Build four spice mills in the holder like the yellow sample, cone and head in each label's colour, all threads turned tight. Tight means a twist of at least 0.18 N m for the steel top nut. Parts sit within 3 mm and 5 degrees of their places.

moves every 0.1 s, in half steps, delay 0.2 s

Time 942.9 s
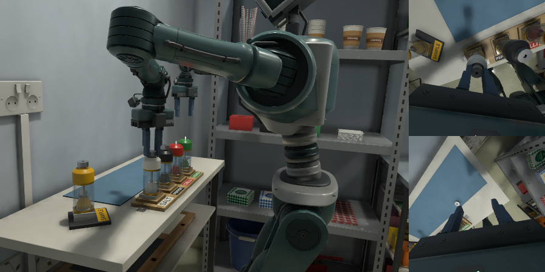C510 R479542608499600500572500569065e554491620 L467557478500600500583500555024e468483404

hold
hold
L499500502500502500511
hold
hold
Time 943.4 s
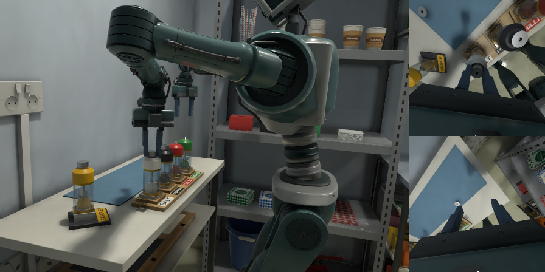C510 R479542608499600500572500569065e554491620 L467557478500600500595500531025e468482405

hold
hold
hold
L501480498
L498462499500498500500
L483466502500488500500
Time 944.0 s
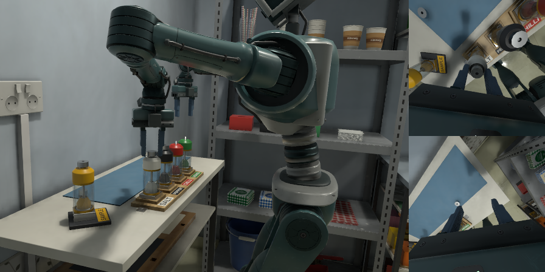C510 R479542608499600500572500569065e554491620 L467557478500600500595500530036e468482405

L463484504500474500500
L443506508500450500500
L429522510500430500500
L430530508500422500500e489510524
L435530508500420500506e490508523
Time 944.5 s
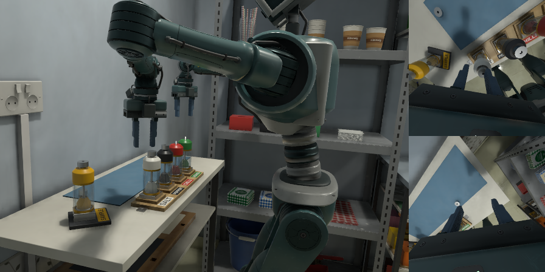C510 R479542608499600500572500569065e554491620 L459551479500600500587500550036e468481405

L441530507502418501500e490512523
L445530505502418501500e490514523
L448530505500418500500e490514525
L448530508500418500500
L448532508502420501500
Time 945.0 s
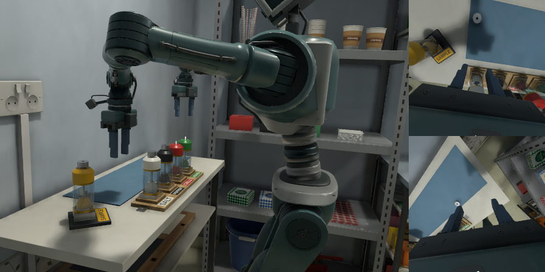C510 R479542608499600500572500569065e554490620 L442560481500600500527500596042e465484412

L449532506500418503500
L448536505499418502500
L447542506500420500500
L444550507502420501500
L445556508502426501500
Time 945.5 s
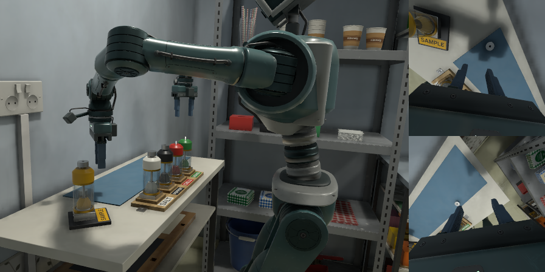C510 R479542608499600500572500569065e554491620 L427569483500600499450501587042e462490421

L461552505500444503500
L480540502500466503500e497520526
L492522501500486500500
L497506500500496500500
L500500500
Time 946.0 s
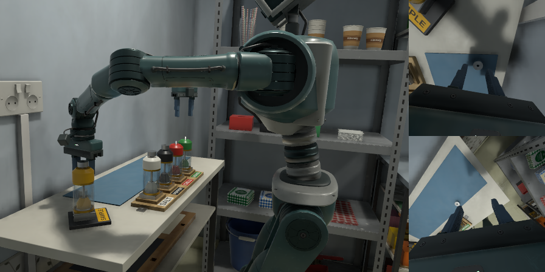C510 R479542608499600500572500569065e554491620 L415582484500600500410500544042e461499431

hold
hold
hold
L500510500
L500520500
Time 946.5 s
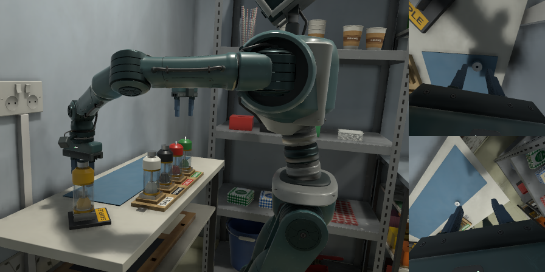C510 R479542608499600500572500569065e554491620 L415583484500600500410500543042e461500432

L500528500
L500530500
L502524501
L499514502
hold
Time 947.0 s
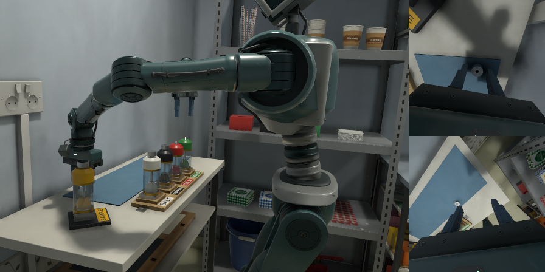C510 R479542608499600500572500569065e554491620 L415589484500600500410500543042e461503433

L500502500
L502500501500500500460
L501500498500500500460
L501500498500500500463
hold
